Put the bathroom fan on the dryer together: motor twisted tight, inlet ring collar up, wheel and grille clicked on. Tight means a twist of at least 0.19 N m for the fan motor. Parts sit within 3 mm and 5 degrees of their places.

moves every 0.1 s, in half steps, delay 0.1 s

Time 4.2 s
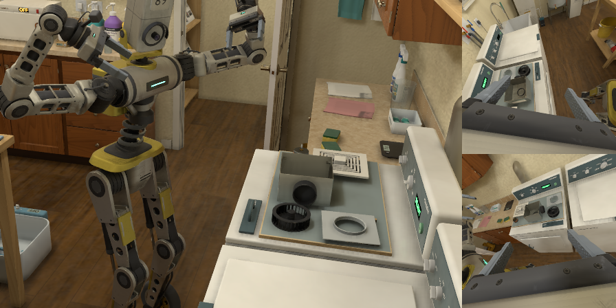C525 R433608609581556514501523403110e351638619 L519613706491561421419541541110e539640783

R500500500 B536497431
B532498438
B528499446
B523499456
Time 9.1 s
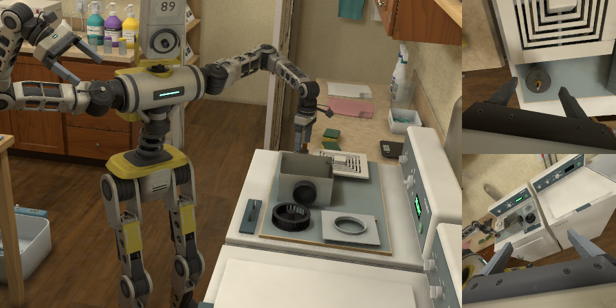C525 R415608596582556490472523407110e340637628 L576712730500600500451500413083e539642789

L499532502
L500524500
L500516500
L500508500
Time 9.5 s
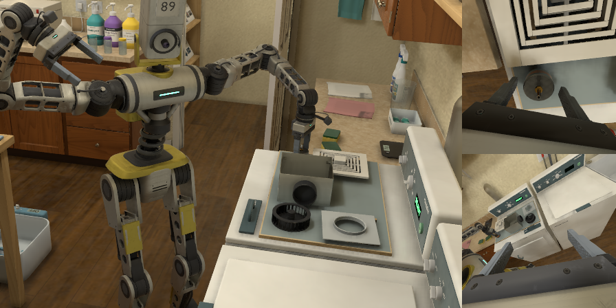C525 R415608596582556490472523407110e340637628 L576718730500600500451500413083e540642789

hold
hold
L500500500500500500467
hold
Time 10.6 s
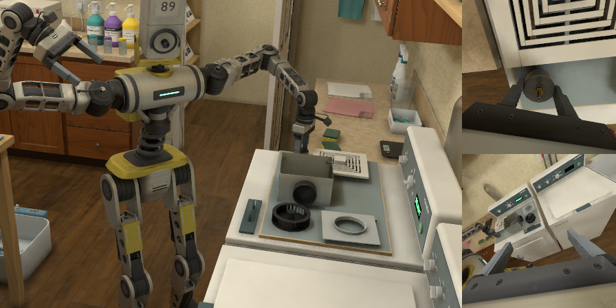C525 R415608596582556490472523407110e340637628 L576717730500600500451500413057e540642789

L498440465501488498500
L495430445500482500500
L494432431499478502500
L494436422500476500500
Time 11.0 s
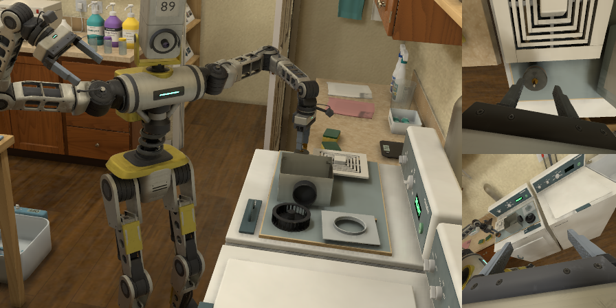C525 R415608596582556490472523407110e340637628 L576704721500600501460501408058e545645784

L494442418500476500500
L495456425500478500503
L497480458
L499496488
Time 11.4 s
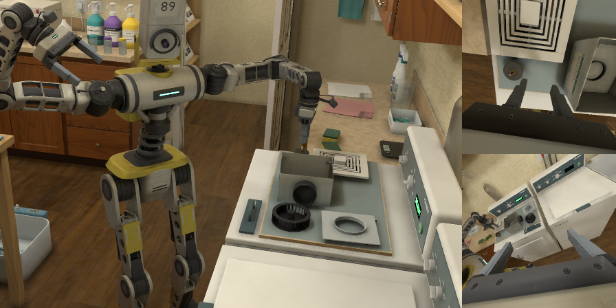C525 R415608596582556490472523407110e340637628 L574693705500600501475501403050e554651773

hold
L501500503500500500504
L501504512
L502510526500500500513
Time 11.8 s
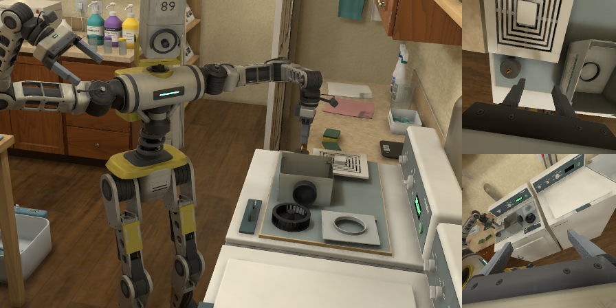C525 R415608596582556490472523407110e340637628 L575693705500600501476501403054e554651773

L503518549
L506524569500500500513
L507526576
L507524572498500499504
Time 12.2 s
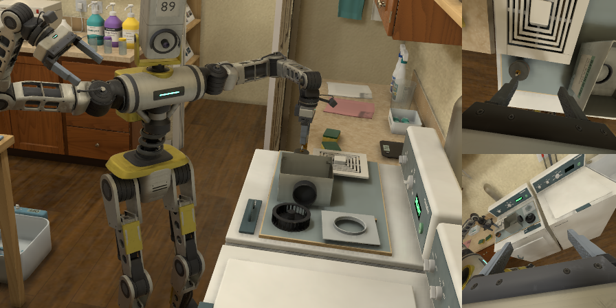C525 R415608596582556490473523407110e340637628 L576697717500600501476501403080e546645784

L503518554
L503512533
L501506514
hold
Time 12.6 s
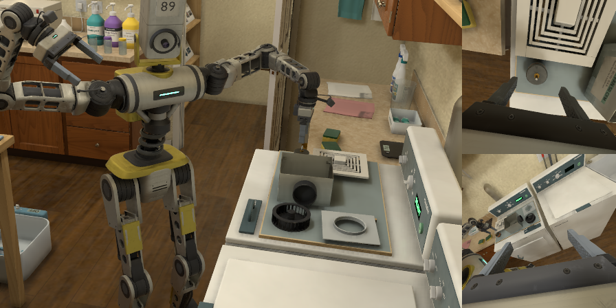C525 R415608596582556490473523407110e340637628 L576701727500600500476500403084e540641789

hold
hold
L500506500
L500516500
L500530500
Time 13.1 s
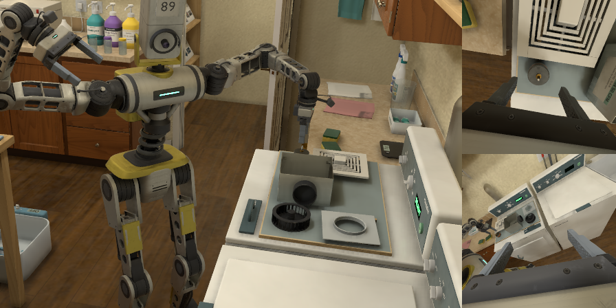C525 R415608596582556490473523407110e340637628 L576702727500600500476500403084e540641789

L500542500
L502548501499500502500
L502550501
L500544500500500500500
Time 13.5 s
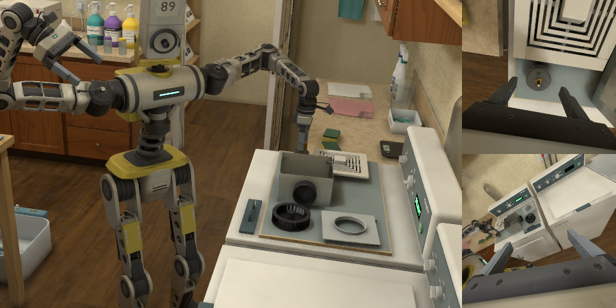C525 R415608596582556490473523407110e340637628 L577711727500600500476500403084e541642788

L500534500
L500524500
L500516500
hold
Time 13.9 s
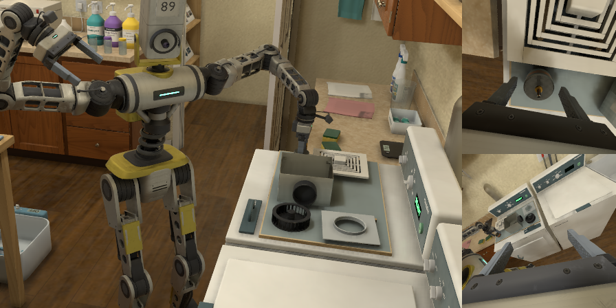C525 R415608596582556490472523407110e340637628 L577718727500600500476500403084e542642787

hold
L500500500500500500466
hold
hold
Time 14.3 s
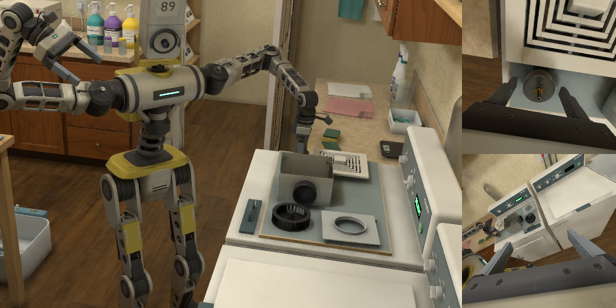C525 R415608596582556490472523407110e340637628 L576718727500600500476500403066e542642787

hold
hold
L500500500500500500492
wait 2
L500490500
L499474497
L498454483500496500500
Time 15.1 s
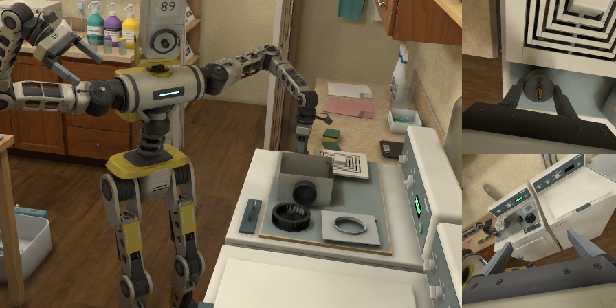C525 R415608596582556490473523407110e340637628 L577717727500600500476500403056e542642787

L497436467500494500500
L496426448500490500500
L495422436500488500500
L496424427500486500500
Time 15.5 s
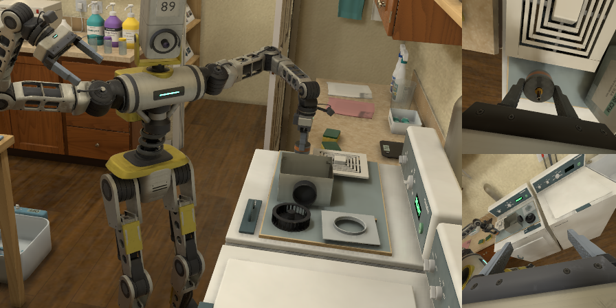C525 R415608596582556490472523407110e340637628 L576704719500600500482500402056e546645783

L496430423500486500500
L494442413498486499500
L493456406498486499500e552534410
L492472400500486500500e547526398
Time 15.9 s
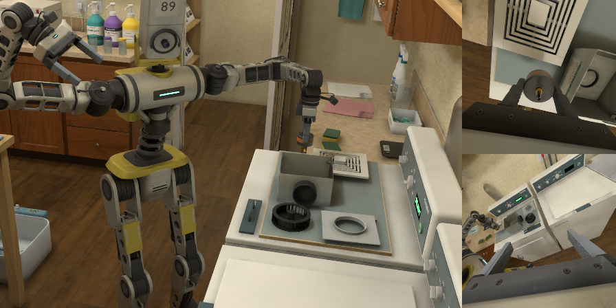C525 R415608596582556490472523407110e340637628 L575690702500600500492500400056e558653767

L493486399500486500500
L492496396500486500500
L491500398500486500500e521500400
L492502405498488499500e514482414
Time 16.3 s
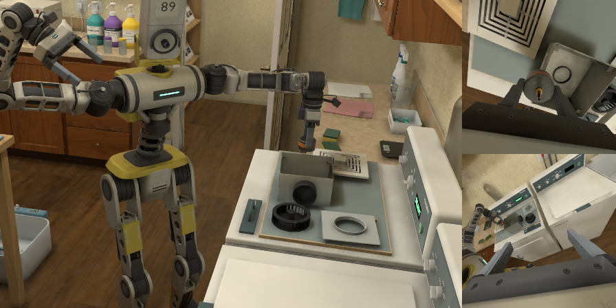C525 R415608596582556490472523407110e340637628 L573688680499600500503500400056e564656745

L492500417498488499500e507482427
L495500441498492499500
L497498462498496499500
L500498484
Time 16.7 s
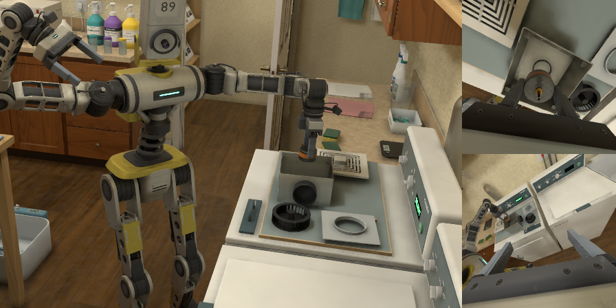C525 R415608596582556490472523407110e340637628 L572689664500600500510500400056e565654732

L500498496500500500500
hold
hold
L499506502
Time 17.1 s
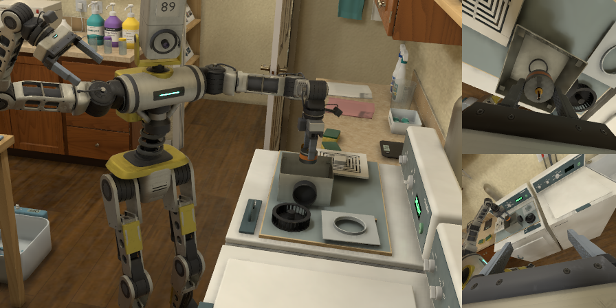C525 R415608596582556490472523407110e340637628 L572689663500600500510500401056e565654732

L498516504
L498536504
L498554504
L499566502
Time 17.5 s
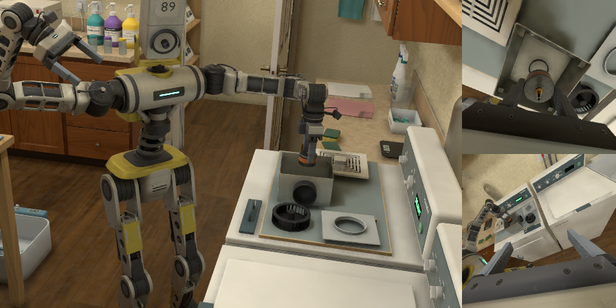C525 R415608596582556490472523407110e340637628 L572695663500600500510500401056e565657734

L500570500
L498564499
L499552502
L499534502
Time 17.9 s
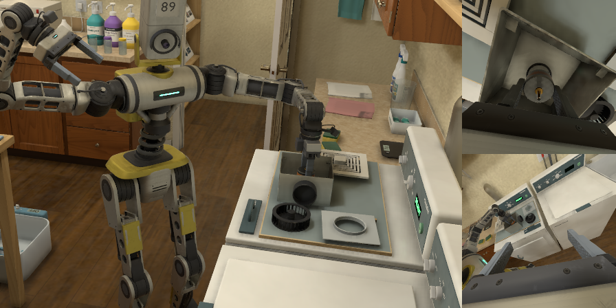C525 R415608596582556490472523407110e340637628 L572709663500600500510500401056e565662735

L500524500
L500518500
L498518499
L500516500
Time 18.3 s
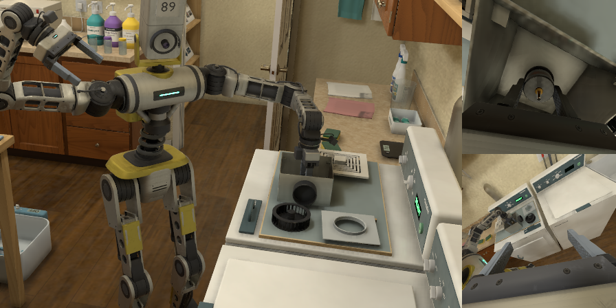C525 R415608596582556490472523407110e340637628 L572715663500600500510500401056e564664735

L500512500
hold
hold
hold
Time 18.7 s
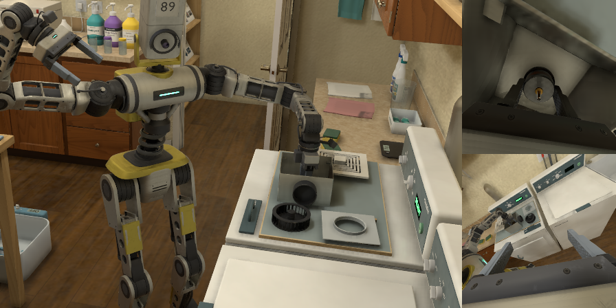C525 R415608596582556490472523407110e340637628 L572717663500600500510500401056e564664735

L500506500500524500500
L502506501500554500500
L500506500500582500500
L500504500500600500500
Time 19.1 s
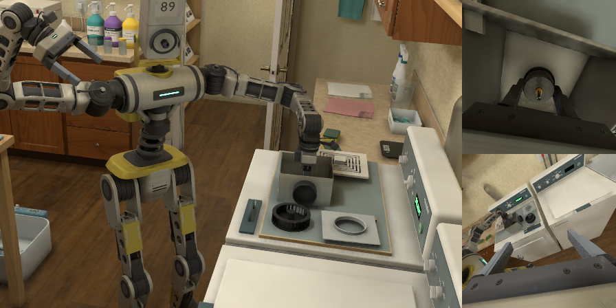C525 R415608596582556490473523407110e340637628 L572717663500600500476500403056e564664735

L500504500500608500500
L502504501500610500500
L502504501500604500500
L502502501500594500500e501492503
